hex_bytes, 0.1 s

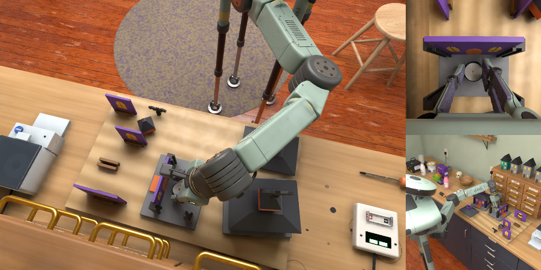R -63 658 147, -40 91 11, 26 0 97, 35. Base. Camera 713, -1 91 41, 100 1 0

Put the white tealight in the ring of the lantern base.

800800800800800800963800800800
